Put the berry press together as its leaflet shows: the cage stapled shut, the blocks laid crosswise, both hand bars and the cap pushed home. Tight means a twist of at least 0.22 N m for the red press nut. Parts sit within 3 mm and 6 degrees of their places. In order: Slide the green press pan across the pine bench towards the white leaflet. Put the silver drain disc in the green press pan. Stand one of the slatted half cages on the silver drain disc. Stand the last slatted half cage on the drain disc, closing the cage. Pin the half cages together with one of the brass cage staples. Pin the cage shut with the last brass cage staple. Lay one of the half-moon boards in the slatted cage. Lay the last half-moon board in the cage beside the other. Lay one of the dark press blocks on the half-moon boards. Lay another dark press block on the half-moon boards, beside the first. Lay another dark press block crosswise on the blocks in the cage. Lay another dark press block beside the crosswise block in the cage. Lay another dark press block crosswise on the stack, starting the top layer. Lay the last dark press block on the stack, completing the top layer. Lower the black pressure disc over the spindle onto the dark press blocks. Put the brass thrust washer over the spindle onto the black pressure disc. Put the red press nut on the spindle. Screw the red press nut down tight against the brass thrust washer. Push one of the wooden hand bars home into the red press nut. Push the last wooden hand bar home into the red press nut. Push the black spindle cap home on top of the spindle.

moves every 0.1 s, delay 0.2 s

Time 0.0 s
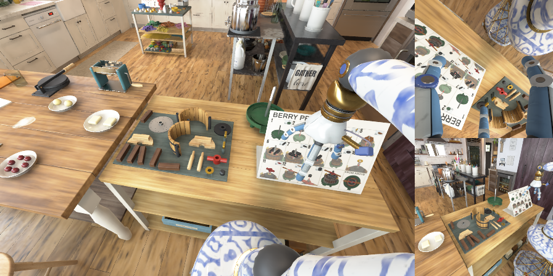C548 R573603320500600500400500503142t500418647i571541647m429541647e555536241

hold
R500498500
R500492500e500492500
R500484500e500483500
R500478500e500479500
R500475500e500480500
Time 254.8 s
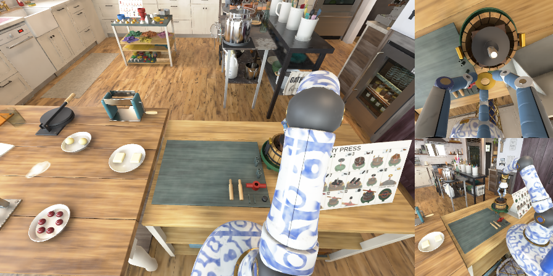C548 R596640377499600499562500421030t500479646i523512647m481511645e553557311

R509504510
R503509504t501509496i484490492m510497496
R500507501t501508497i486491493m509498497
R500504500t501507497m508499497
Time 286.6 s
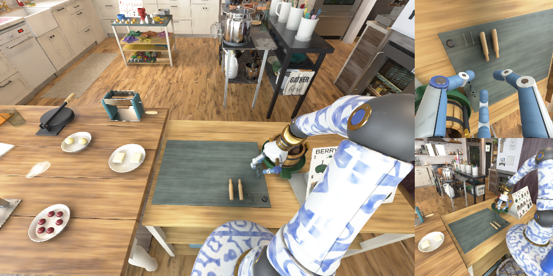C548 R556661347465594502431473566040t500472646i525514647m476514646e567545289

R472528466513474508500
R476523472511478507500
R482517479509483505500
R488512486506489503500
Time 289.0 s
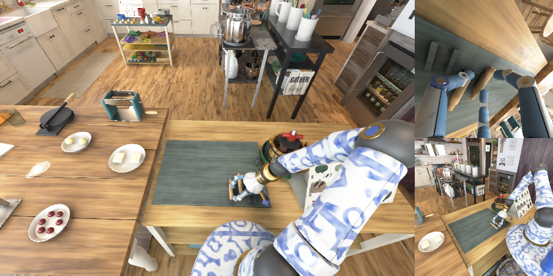C548 R536691334447585500415447503042t500471647i525514647m475514647e589567300

R500489500
R500482502500500498500
R501487510500500489500
R503495520499500480500
R502500525499500475500
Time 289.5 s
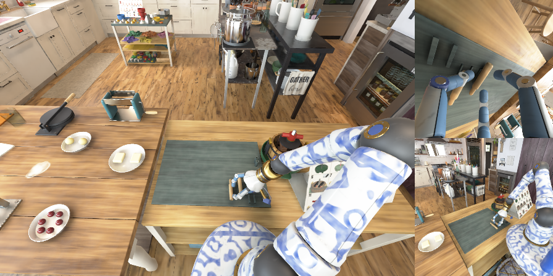C548 R536686334448586500414448503042t500471647i525514647m475514647e587563298

R502502525500499475500
R502502521500500479500
R502502516500500483500
R502502511500500487500
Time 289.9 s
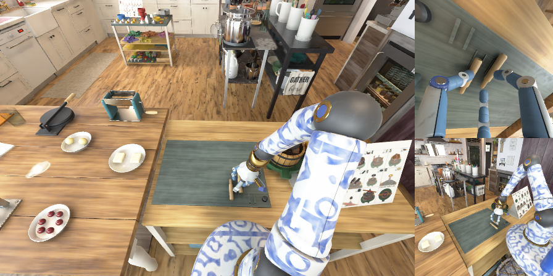C548 R538686343479598499402479503042t500471647i525515647m475514647e560554306

R501501507500500491500
R501501503500500495500
R501500502501500497500
hold
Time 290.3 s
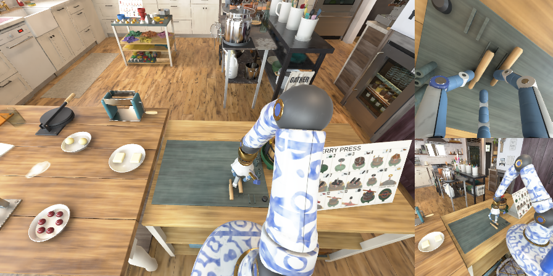C548 R539687349498600499400498503042t500471647i525515647m475514647e544554309

hold
hold
R501507500500499500500
R501514500500498500500
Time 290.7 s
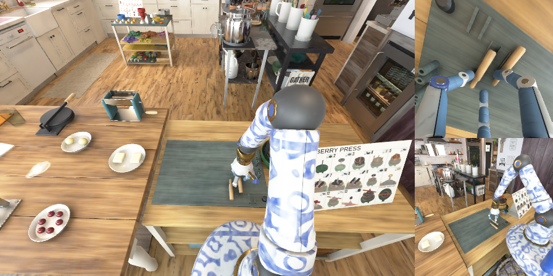C548 R540687349500600499400500503042t500471647i525515647m475514647e542554309

R501516500
R500515500
R500509499
hold
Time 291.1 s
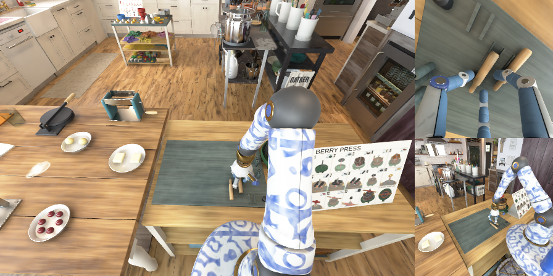C548 R540692349500600499400500501042t500471647i525515647m475514647e543557313

hold
R500500500
Rt500503500i497499500m503499500
Rt500505500i496497500m505498500
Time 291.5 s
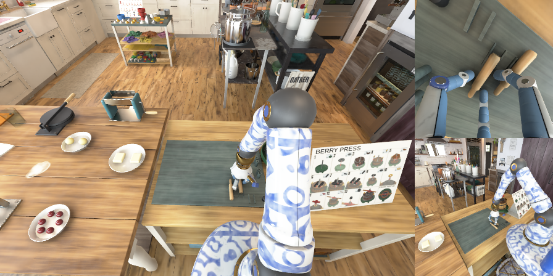C548 R540695349500600499400500501042t500471647i525515647m475514647e543559314

Rt500505500i496497500m505497500
Rt500505500i496497500m505497500
Rt500505500i495498500m505497500
Rt500505500i495498500m505497500
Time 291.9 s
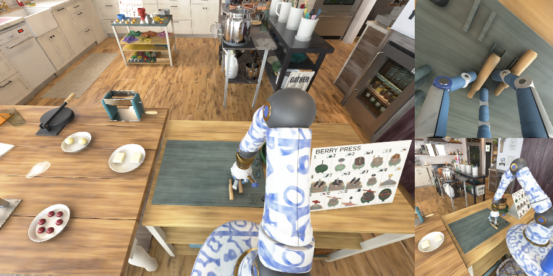C548 R540695349500600499400500501032t500476647i521512647m479512647e542559314

Rt500500499i495497500m503498500
Rt500499500i495497500m500500499
Ri495497500
Rt500507497i494496496m508495496
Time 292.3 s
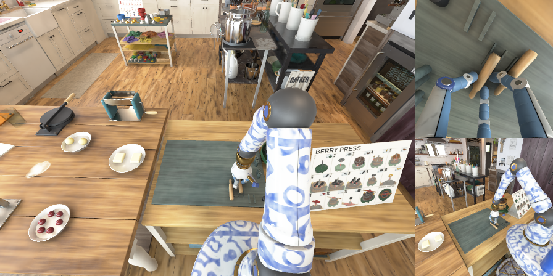C548 R540695349500600499400500501024t500478647i516510647m483510647e542559314

Rt500519491i481489487m522486487
Rt500528484i472482476m532481476
R500498500t500530481i475481477m527481477
R500491500t500529483i475482477m524482478
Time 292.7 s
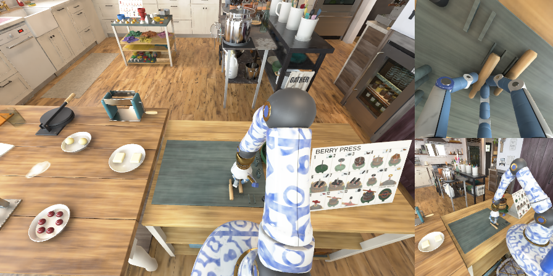C548 R540695349500600499400500501010t500480646i506507643m493508642e542559314

R500482500
R500469500t500527484
R501459501500501500500e497477472
R506460507500509500500e497481476
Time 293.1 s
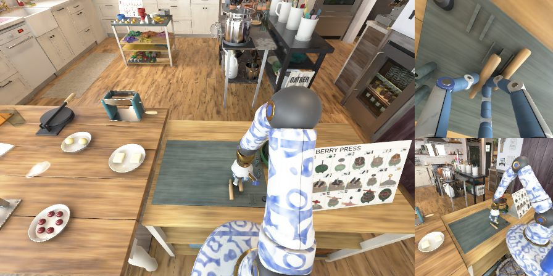C548 R540689349500600500400500501009t500482645i506508643m496509642e543556311

R512467515499517500500
R517477521499523500500
R518484523500526500500
R519487523500526500500
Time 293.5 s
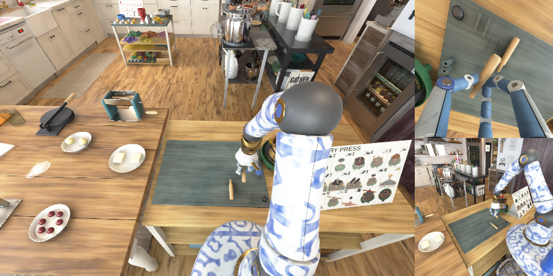C548 R544673354500600500402500519009t500482645i506508643m495509642e542548302

R519487523500526500500
R519488523500526500500
R519488522500526500500
R519488522500526500500
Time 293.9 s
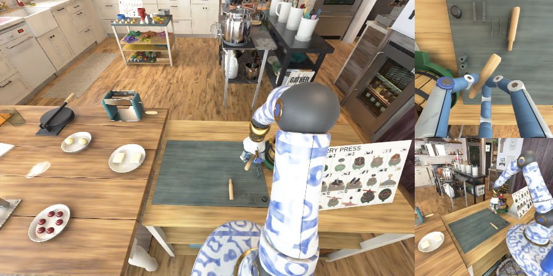C548 R552667364500600499418500557009t500482645i506508643m495509642e543550304

R519488522500526499500
R518487523501526499500
R519488523501526500500
R519488523500526500500
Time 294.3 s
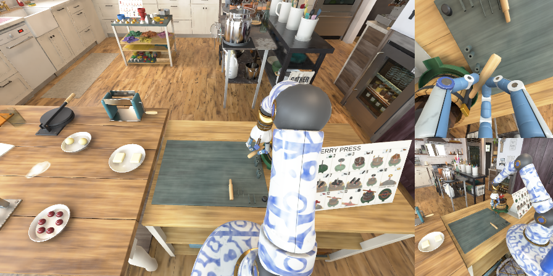C548 R560661374500600499447501585009t500482645i506508643m496509642e544553308

R519488523500526500500
R519488522501526500500
R519488521501525500500
R516490518500521500500
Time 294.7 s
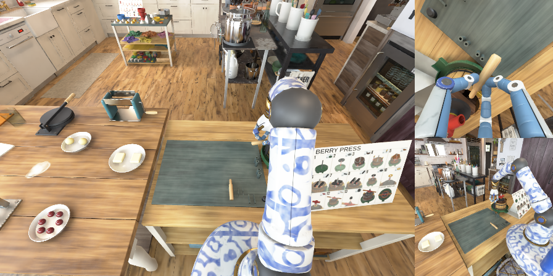C548 R569656384500600499485501599009t500482645i506508643m496509642e545558314

R511493514500516500500
R507495509501510499500
R505497506501506499500
R503498503500504500500
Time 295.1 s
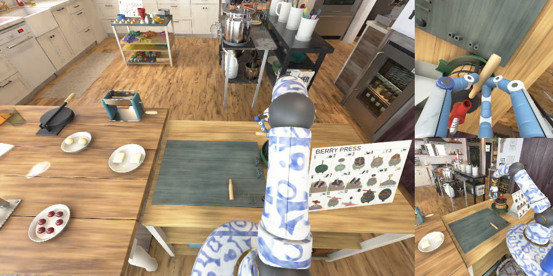C548 R575652391499600499514501599009t500482645i506508643m496509642e547564319

R502499502500502500500
hold
hold
hold
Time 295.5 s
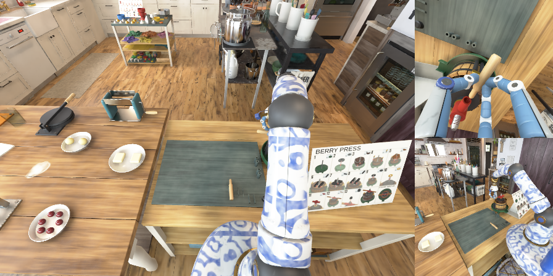C548 R576651393500600499519501598009t500482645i506508643m496509642e547566320

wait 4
R505501498500501500500
R509502496
R509501497500501501500
R508500498
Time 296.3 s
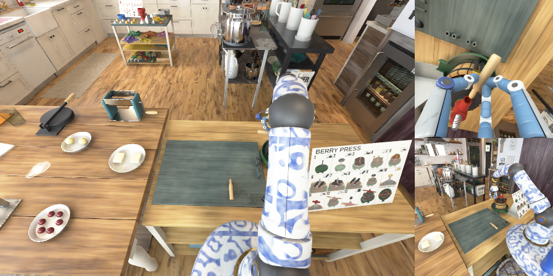C548 R578652392500600499520501598009t500482645i506508643m496509642e548566320

R507500498
R508500498
R508500498
hold
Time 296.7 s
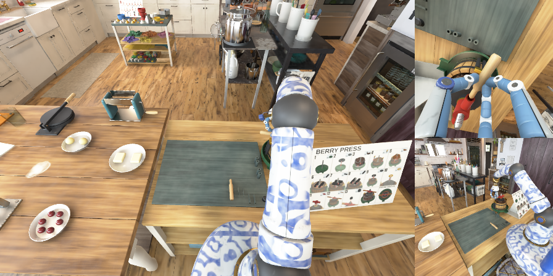C548 R580652391499600499520501598009t500482645i506508643m496509642e550566320

hold
R503500499
R500500500
R500500500500500499500
hold
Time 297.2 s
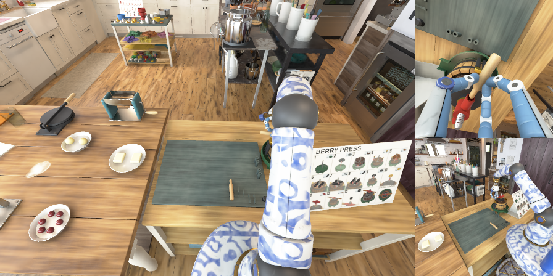C548 R580652391499600499520501598009t500482645i506508643m496509642e550566320

hold
R502498500500501499500
R503497501500502498500
R506498500
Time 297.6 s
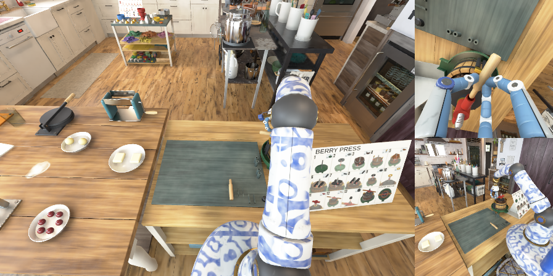C548 R579652391499600499521501598009t500482645i506508643m496509642e549566320

R508499498
R508500498
R507500499
hold
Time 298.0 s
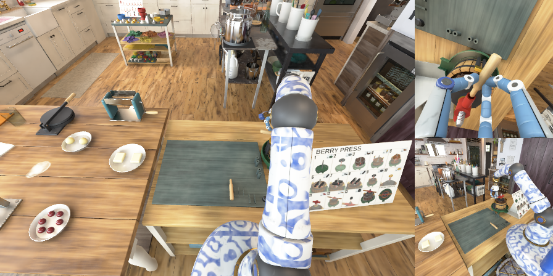C548 R581651391500600499522500598009t500482645i507508643m497508642e550566320

hold
R502500500
R499500500
R499500500
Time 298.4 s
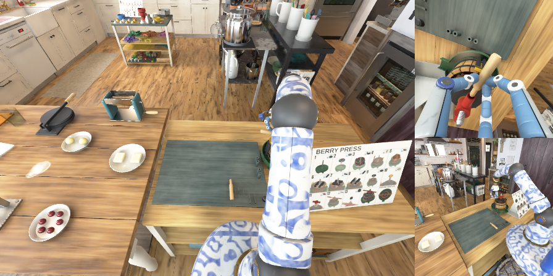C548 R580651391500600499522501597009t500482645i507508643m497508642e550566320

hold
hold
R500497500
R500494499500499500500
R503495498
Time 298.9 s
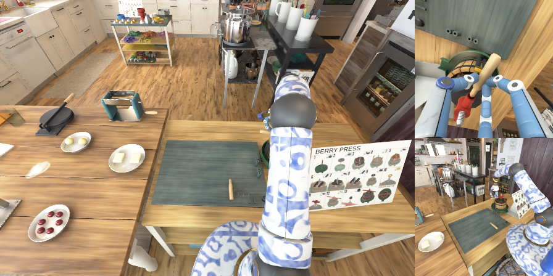C548 R580651392501600499522500597009t500482645i506508643m496509642e549566320

R507498498
Rm523480477
hold
R500499500
